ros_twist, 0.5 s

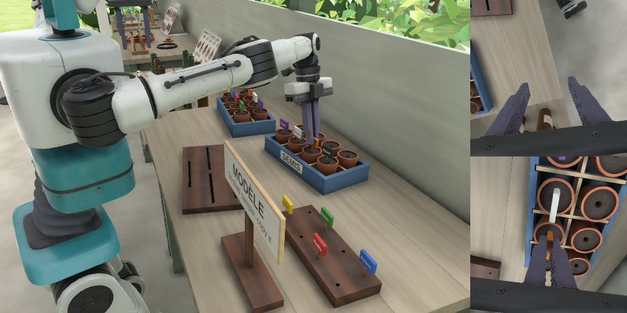R 621 -191 108, -3 -24 -97, 99 -12 0, 7. L 340 351 323, 0 -1 -100, -93 37 0, 65. Base. Camera -71 -824 563, 49 73 -49, 82 -57 -2

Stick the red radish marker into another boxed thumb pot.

right_twist: {linear: {x: -0.005, y: -0.006, z: 0.057}, angular: {x: 0.01, y: 0.00, z: -0.04}}
right_gripper: {position: 0.022}
left_twist: {linear: {x: 0.000, y: 0.000, z: 0.000}, angular: {x: 0.00, y: 0.00, z: 0.00}}
left_gripper: {position: 0.065}
cmd_vel: {linear: {x: 0.000, y: 0.000}, angular: {z: 0.000}}
